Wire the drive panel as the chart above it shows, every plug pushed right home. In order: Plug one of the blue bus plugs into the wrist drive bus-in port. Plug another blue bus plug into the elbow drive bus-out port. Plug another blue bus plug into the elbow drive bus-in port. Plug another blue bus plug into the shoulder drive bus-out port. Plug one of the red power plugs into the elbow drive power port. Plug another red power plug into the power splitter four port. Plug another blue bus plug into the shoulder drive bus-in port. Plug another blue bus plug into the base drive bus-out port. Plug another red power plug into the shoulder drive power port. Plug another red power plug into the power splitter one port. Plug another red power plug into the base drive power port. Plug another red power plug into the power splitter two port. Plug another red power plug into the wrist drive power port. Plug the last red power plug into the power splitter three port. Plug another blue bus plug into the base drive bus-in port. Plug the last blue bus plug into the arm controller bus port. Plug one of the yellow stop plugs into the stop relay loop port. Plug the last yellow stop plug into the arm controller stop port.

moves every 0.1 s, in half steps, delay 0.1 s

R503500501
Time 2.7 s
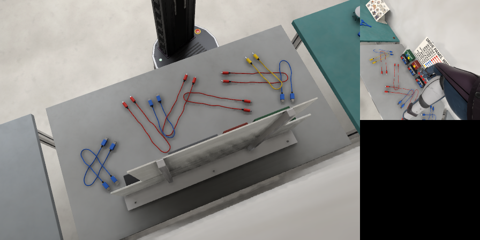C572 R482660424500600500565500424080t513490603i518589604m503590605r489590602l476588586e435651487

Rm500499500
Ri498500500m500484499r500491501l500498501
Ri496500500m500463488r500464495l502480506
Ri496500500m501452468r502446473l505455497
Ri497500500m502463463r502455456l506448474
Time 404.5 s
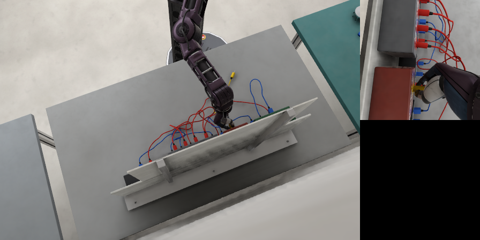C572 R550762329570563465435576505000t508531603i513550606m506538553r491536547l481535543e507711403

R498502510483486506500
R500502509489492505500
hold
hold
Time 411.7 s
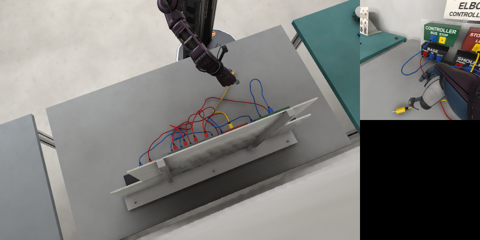C572 R559772391541579546561514422028t512511604i512567605m506536562r492534555l482532550e494723446

R506544538491450487500
R506548533493452486500
R506550529495458487500
R506552521497472490500
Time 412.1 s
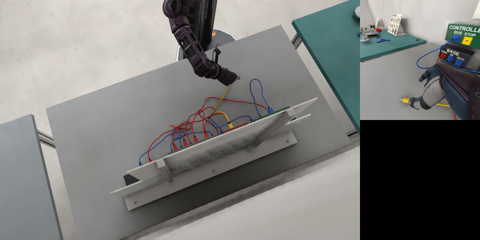C572 R559781398532578554584503445028t512511604i512567605m506536562r492534555l482532550e501729444

R505550515498486496500
R505532509
R502512504498498501500
hold
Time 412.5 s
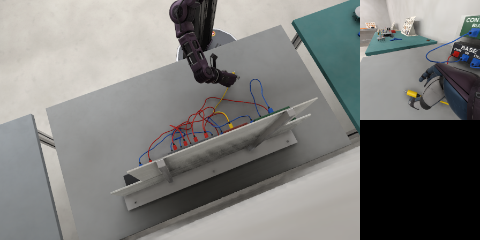C572 R560789401529577556589500454028t512511604i512567605m506536562r492534555l482532550e504732443

hold
hold
hold
R508510507t500505500i500495500
R514522513501498502500
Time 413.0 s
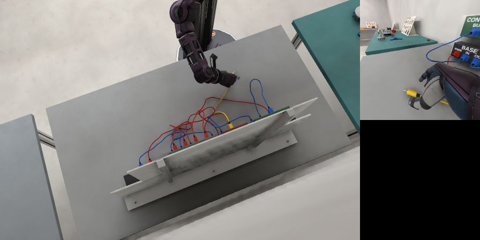C572 R560789401529578556589499454027t512512604i512567605m506536562r492534555l482532550e505733444

R517530516t500505500
R515532512499498503500t500504500i500496500
R512530510498498501500t500504500i500496500
R507528505
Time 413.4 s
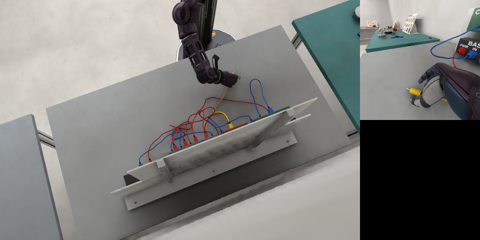C572 R563796404528578556590500455018t512518604i512561605m506536562r492534555l482532550e508736444

R505520504t500504500i500496500
R504512503t500504500
R503504501t500504500i500497500
Rt499504500i500497500
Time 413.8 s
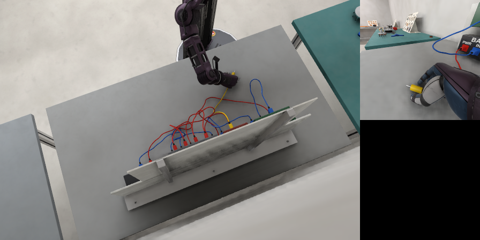C572 R563798404528578556590500456013t513521604i512558605m506536562r492534555l482532550e510737444

R501502502t499504500i500496500
Rt499504500
Rt499504500i500496500
Rt499505500i500496500
Rt499505500
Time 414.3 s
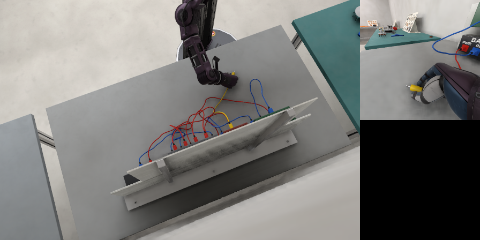C572 R563798404528578556590500456006t514526605i513554605m506536562r492534555l482532550e510737444

Rt499505500i501496500
Rt499506499i501495500
Rt499502499i500499500
Rt499511496i501491497m500500499r500500499l500500499
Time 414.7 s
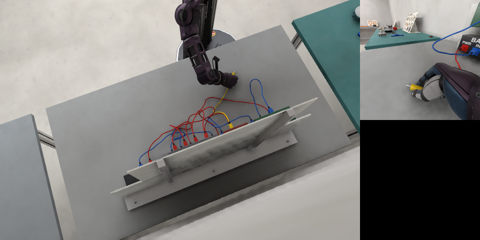C572 R563798404528578556590500456003t514529605i513552606m506536562r492534555l482532550e510737444

R502486499t501519492i503482492m500500497r500500497l501500498
R500456496t502526488i504475488
R499424489501506502500t503522490i504479490m500500497l501501498
R498406487503514505500t502519492i502482492m500500497r500500498l501500498e448454500
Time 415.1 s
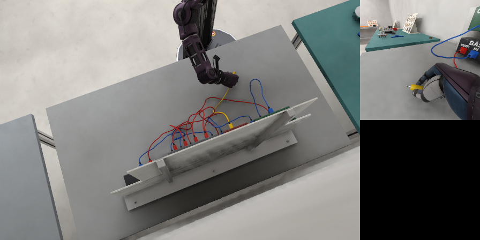C572 R563791403528578556589501454000t513531604i514551605m506536559r492534553l483533548e505734444

R500404487504524507500t503521491i503479490r500500498e445450503
R502412486507534510500t503523489i505477489m500500497r500500498l500500498
R503424485510542511500t503524489i505476489r500500498l500500498
R503432485510544511500m500500497r500500498
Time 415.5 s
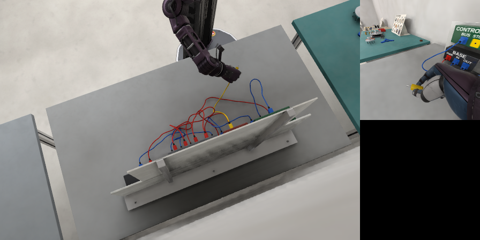C572 R563773399534578552577509437000t513531604i513551605m506537556r492533551l482533546e495724445

R503442485509542509500r500500498l500500498
R505446484509542509500
R507452483511542508500i505476488m500501499r500501498l500501499e490490507
R506456481511540508500e497500508
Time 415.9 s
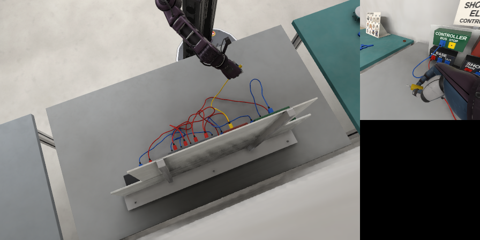C572 R564762396544577546555517418000t513531604i513551605m506537554r492534549l482533544e490718447

R506460481513542507500e502508508
R506462481513542507500e506512504
R507464478514544506500t504524489m500500499r500501499l500501499e508512498
R508464476515546503500e506504490
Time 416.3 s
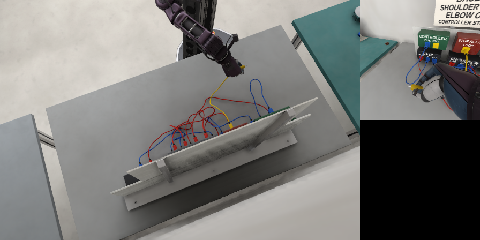C572 R564755391552576539529527408001t513531604i513551605m506538553r492534548l482534544e491720448

R510468475515550503500
R511470472517552503500
R511474472517554503500e509490473
R511478470518554500500e510486470
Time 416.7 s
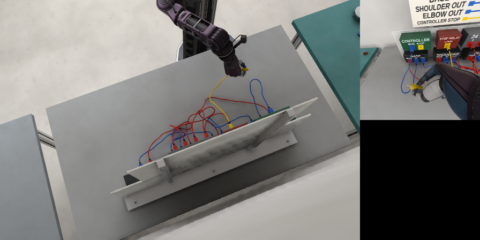C572 R566749385563573527496538408001t514530604i513550605m506537552r492535547l482535543e493719444

R511484470517554498500e514492470
R512488467518554495500e514484466
R514492466518554495500e512478462
R515498463517556494500e512470458
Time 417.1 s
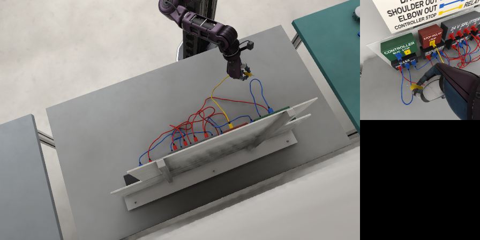C572 R568746378572569511465549420001t514530604i513550605m506537552r492535547l482535543e495716437

R517504462516556492500e512468458
R517510462515556490500e518476461
R518518460514558488500e530498467
R519526454513558486500e541520470
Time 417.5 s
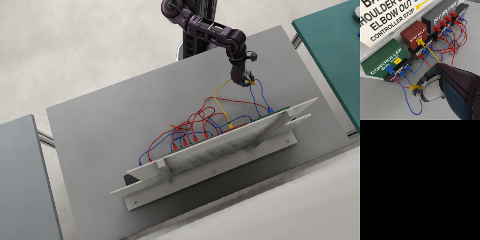C572 R571747370576564492445559441001t514530604i513550605m506537552r492535547l482535543e497712431

R522536451512558485500
R526544444511558486500
R526548442507548487500
R526550442503530492500
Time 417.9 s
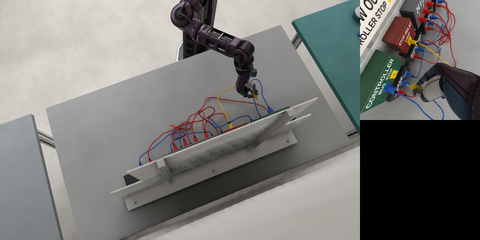C572 R576756357574557465433570473001t515530604i513550605m506537552r492535547l482535543e509717424

R521542449501514497500
R518530460
R511516474
hold
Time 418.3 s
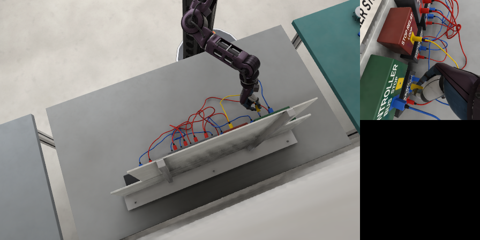C572 R579763348573557461433571478001t515530604i513550605m506537552r492535547l482535543e516719419

R502500499t502521491i504480491r499501500
Rt500513495i502487495
Rt501510496i502490496
hold
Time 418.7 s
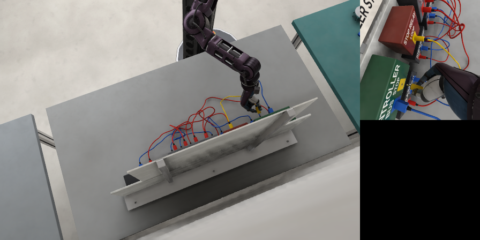C572 R579763348573557461433571477001t514530604i513551605m506537552r491536547l482535543e517719419

hold
Rt501511497
hold
R503498501499500498500
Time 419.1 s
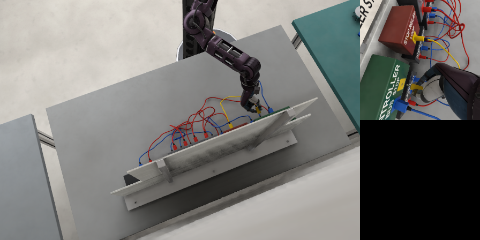C572 R579763348573557461433571477002t514530604i514551605m506537552r491536547l482535543e517719419

R505498497
R506498495
R506498495497500499500
R504496495
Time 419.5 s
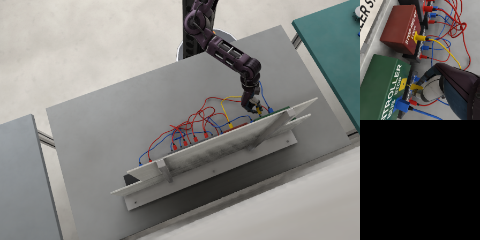C572 R580763347573556461434571477002t514530605i514551605m506537552r491536547l482535543e518719419

R504498495
R504498494
R504498494
R504498495
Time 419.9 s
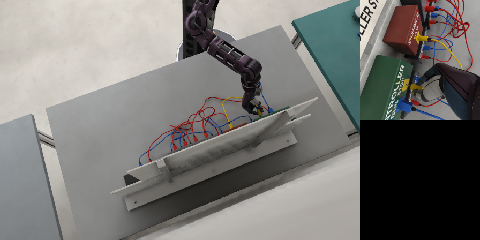C572 R580763345573555460434571476002t514530605i514551605m506537552r491536547l482535543e519719418

R504500495
R504498495504504503500
R506496495508508503500
Rt502513495i502488496
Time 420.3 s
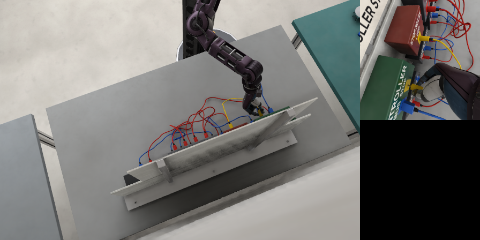C572 R581762344572557460432571480002t514530604i513551605m506537552r491536547l482535543e521719417

Rt503515494i502485495
Rt504518493i503483494
Rt503519492i503480492
Rt504522491i504478490
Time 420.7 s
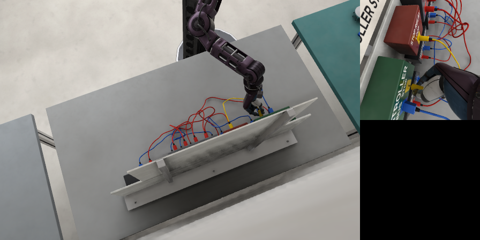C572 R581762344571558460432571481001t514531604i514551605m506537552r491536547l482535543e522719417

Rt503523489i502475487
Rt502524489i500475488
Ri503476489
Rt501516494i502484494
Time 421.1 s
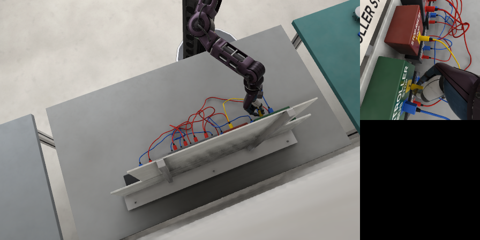C572 R581762344571558460432571481001t513531604i513551605m506537552r491536547l482535543e522719417

Rt501511496i502489496
hold
hold
R501500502498498501500
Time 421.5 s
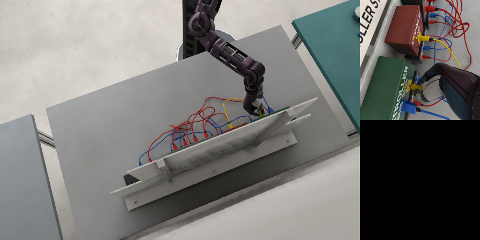C572 R581762344571558460432571481001t513531604i513552605m506537552r491536547l482535543e522719417

R500500500497498499500
R503498496503500496500t501512496i502487496
R505498493508506494500
R508496489512510492500t502514495i502486495
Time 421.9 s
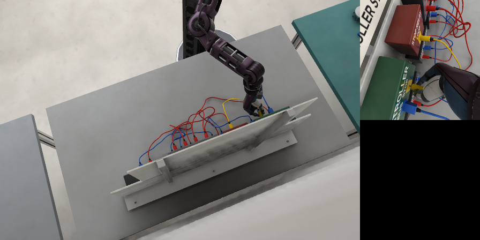C572 R581762343572557460433573483001t512531604i513552605m506537552r491536547l482535543e523719416

R509498487514512493500t503516493i503482493
R510498484516512492500t504519492i504479491
R511498486516510492500t506521491i505477490
R511498483511508495500t508523490i505474488
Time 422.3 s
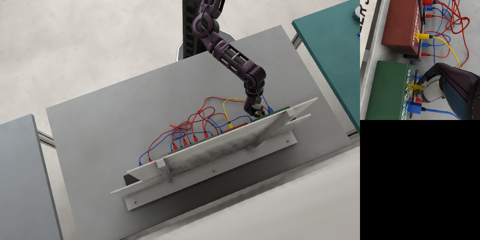C572 R582762341572557461436577494000t509532603i513552605m506537552r491536547l482535543e526719415

R511498486505506497500t509525488i506472486
R510498488
hold
R504500495490494503500t511524488i506472486
